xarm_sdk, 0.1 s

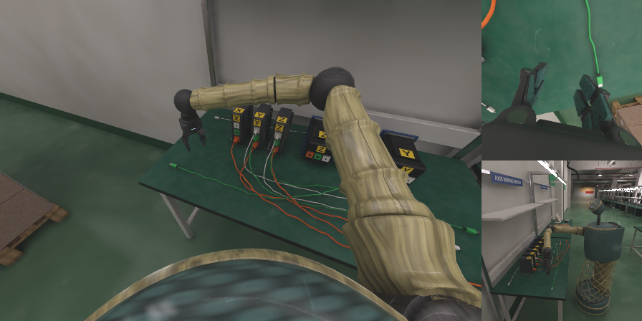R 785 118 123, 14 6 -99, -37 93 0, 60. Base. Head -8 47. Camera 129 -11 675, 68 -9 -73, -14 -99 0
arm.set_servo_cartesian([784.6, 118.4, 122.7, 180.0, 8.6, -158.2])
arm.set_gripper_position(455)
base.move(0.0, 0.0, 0.0)
head.move(-7.9, 46.9)

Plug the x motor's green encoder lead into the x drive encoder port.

arm.set_servo_cartesian([776.3, 165.2, 113.3, 179.8, 8.7, -143.5])
base.move(-0.1, 0.0, 0.0)
